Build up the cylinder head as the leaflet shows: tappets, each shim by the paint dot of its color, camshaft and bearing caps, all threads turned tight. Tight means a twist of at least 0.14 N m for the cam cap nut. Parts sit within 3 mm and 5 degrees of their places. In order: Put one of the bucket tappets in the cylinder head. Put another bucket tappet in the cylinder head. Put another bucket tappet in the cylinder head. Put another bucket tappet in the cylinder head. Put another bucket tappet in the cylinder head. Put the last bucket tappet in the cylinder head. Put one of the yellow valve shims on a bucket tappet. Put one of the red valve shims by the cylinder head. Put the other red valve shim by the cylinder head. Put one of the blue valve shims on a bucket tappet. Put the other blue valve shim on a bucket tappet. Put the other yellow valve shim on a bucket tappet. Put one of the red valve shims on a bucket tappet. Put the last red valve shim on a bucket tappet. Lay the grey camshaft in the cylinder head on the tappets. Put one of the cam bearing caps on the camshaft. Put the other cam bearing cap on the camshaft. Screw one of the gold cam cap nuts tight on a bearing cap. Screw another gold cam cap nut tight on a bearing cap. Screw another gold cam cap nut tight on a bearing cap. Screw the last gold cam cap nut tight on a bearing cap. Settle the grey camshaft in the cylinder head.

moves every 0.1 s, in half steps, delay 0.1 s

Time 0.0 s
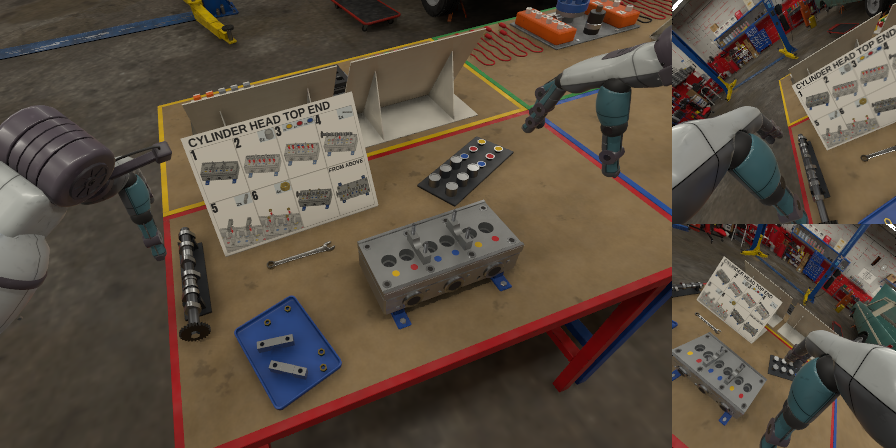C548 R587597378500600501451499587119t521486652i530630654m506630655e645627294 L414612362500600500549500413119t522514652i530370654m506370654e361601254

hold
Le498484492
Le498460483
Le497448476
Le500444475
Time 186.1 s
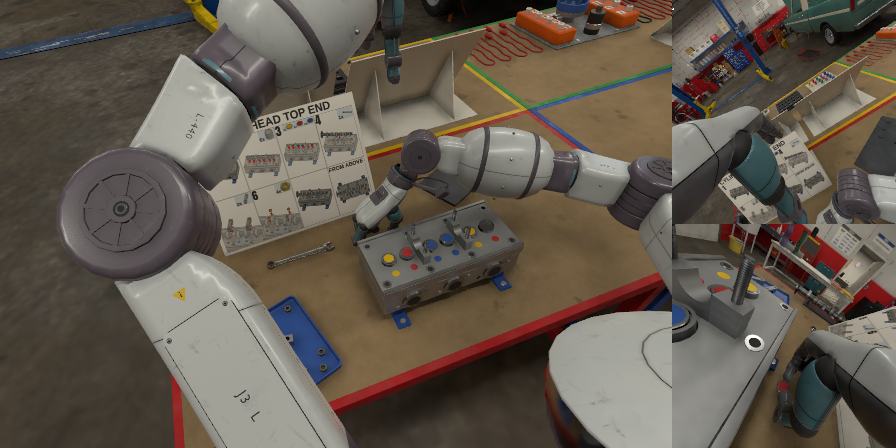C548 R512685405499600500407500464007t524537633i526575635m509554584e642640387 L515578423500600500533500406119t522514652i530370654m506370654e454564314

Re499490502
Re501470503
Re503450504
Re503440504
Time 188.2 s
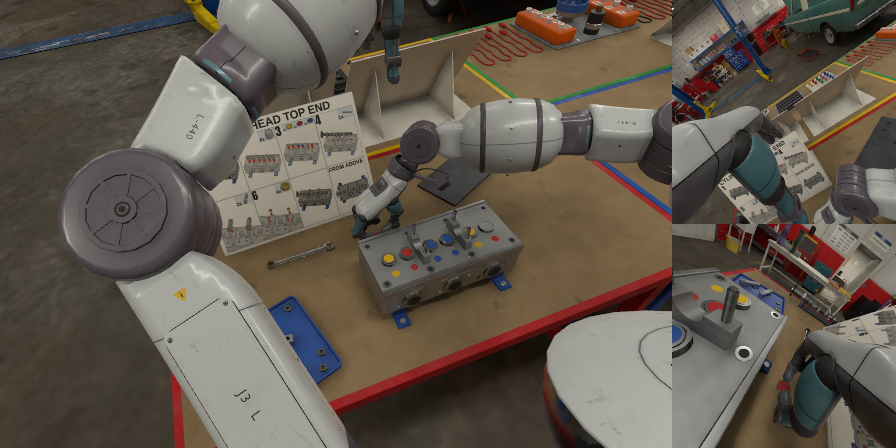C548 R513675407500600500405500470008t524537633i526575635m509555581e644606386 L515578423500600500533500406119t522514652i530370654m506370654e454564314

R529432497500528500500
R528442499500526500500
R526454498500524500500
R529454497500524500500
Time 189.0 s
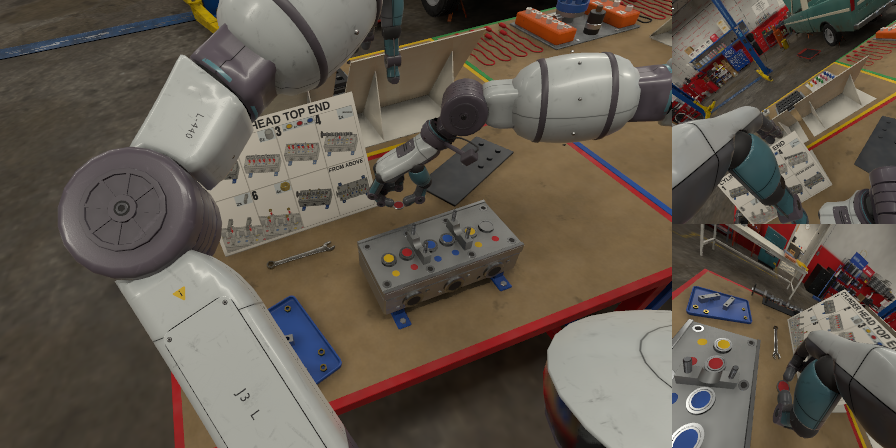C548 R526652405500600500400500508008t524537633i526575635m509555581e660586376 L515578423500600500533500406119t522514652i530370654m506370654e453564314

R553458490501528498500e557514478
R548470492500524500500e552524483
R546478491498522499500e547526484
R555482486499524497500e551532482
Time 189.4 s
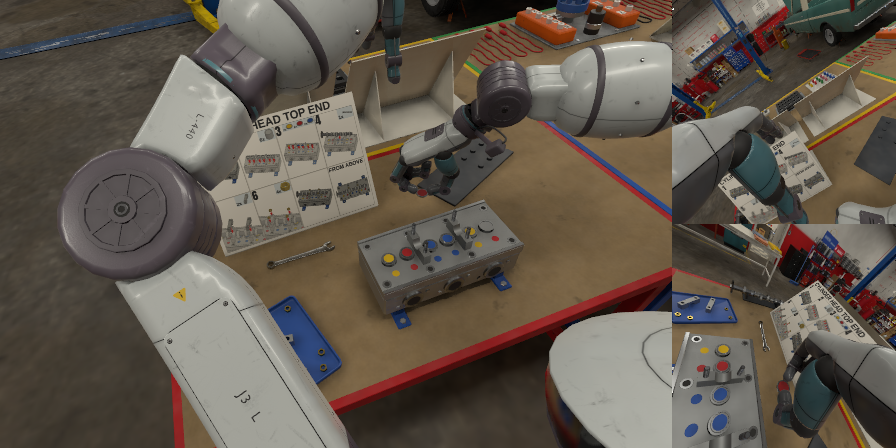C548 R537642403500600500405500530008t524537633i526575635m509555581e673588371 L515578423500600500533500406119t522514652i530370654m506370654e454564314

R564486482501528498500e557528474
R569498478501530498500e563524468
R567506477500530500500e557532470
R559516479498528499500
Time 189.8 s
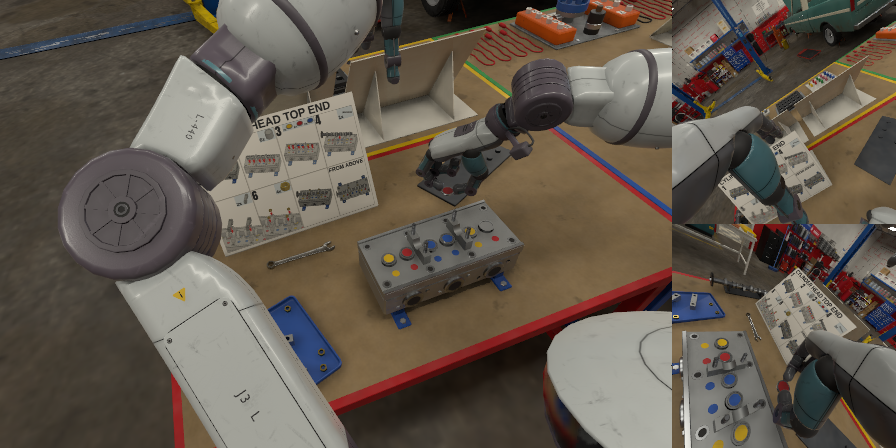C548 R551640399500600500413500549008t524537633i526575635m509555581e686594365 L515578423500600500533500406119t522514652i530370654m506370654e454564314

R548522483499524497500
R543528483499524497500
R544534481501524498500
R543540480501526498500
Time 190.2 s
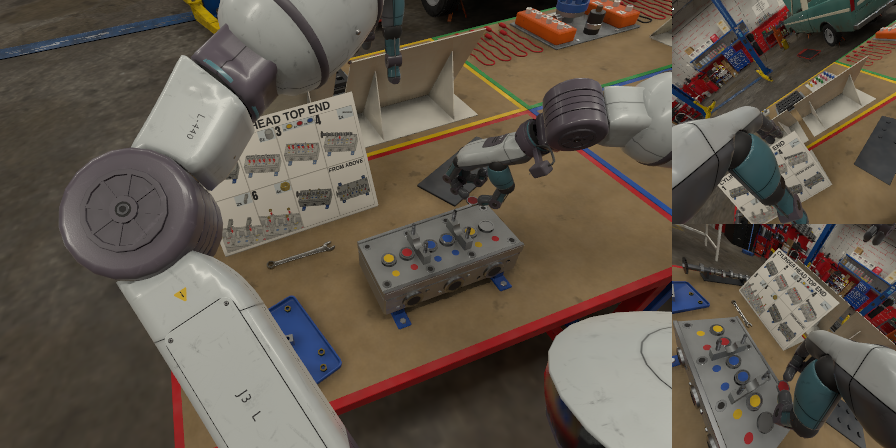C548 R564645394500600500426500567007t524537633i527575635m509555581e698600358 L515578423500600500533500406119t522514652i530370654m506370654e454564314

R536546483500524500500
R524546490500514500500
R509538496e507506495
R501522498499500497500i500497499e500496500
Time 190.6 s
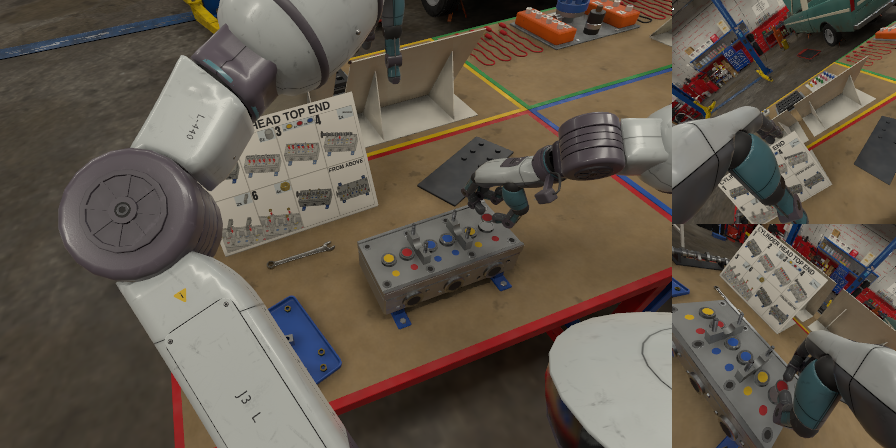C548 R570654392500600500436500577007t524537633i527575635m509555581e702604355 L515578422500600500533500406119t522514652i530370654m506370654e454564314

Rt500503499i500498499m500500502e499498502
hold
Rm500500503
R502500501
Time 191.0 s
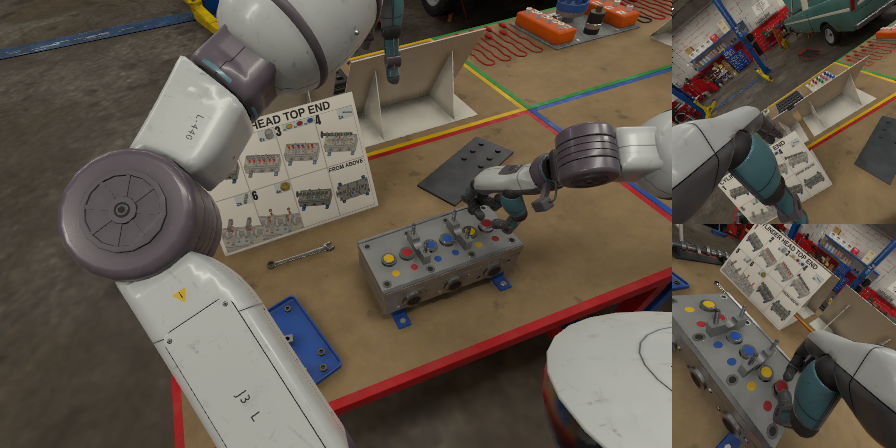C548 R570657391501600500436501577007t524538633i526575635m509555583e701604355 L515578423500600500533500406119t522514652i530370654m506370654e454564314

R503502504
R503504506
R503504506
R501504503
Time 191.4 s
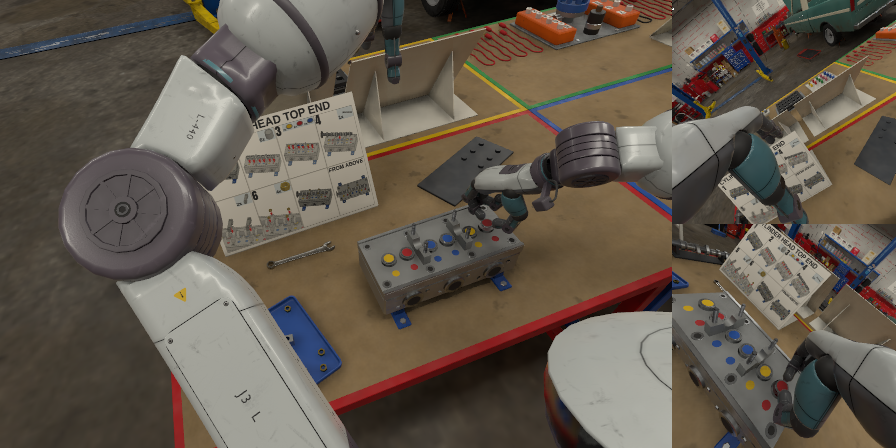C548 R571657392501600500436501577007t524538633i526575635m509555585e702604355 L515578423500600500533500406119t522514652i530370654m506370654e454564314

R500502500
hold
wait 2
R500502500
hold
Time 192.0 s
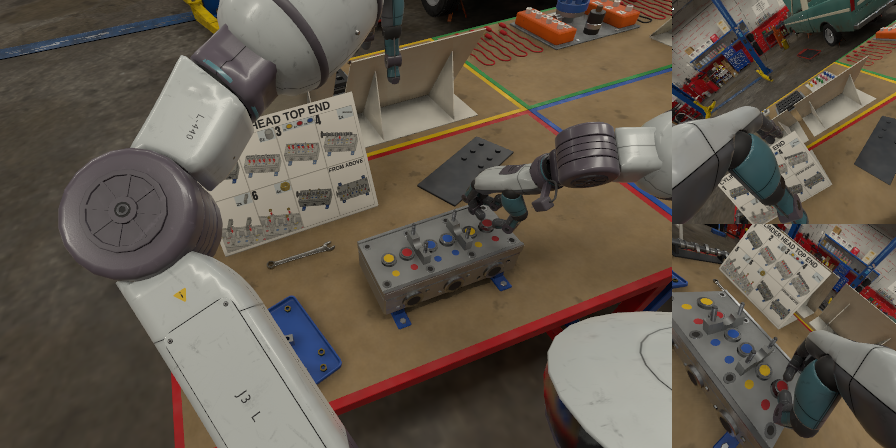C548 R571658392501600500436501577007t524538633i526575635m509555585e702604355 L515578423500600500533500406119t522514652i530370654m506370654e454564314

R500502500
R498504499
hold
R500504500
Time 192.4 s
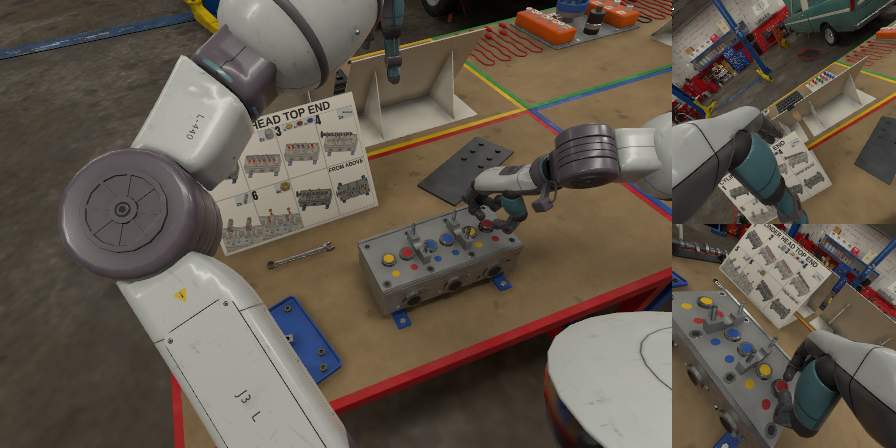C548 R571658392501600500436501577007t524538633i526575635m509555585e702605355 L515578423500600500533500406119t522514652i530370654m506370654e454564314

R500504500501502503500
hold
R500500500500500500500
hold
